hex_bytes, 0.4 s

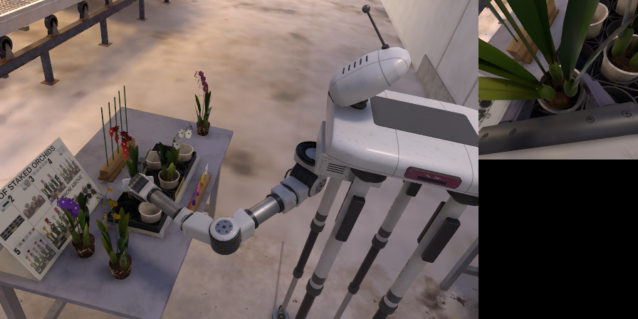R -283 1008 1094, -24 64 73, 95 0 32, 76. Base. Camera 1107, 8 61 79, 99 -13 0

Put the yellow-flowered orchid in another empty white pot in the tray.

8047FF63D8008008004F3800800800
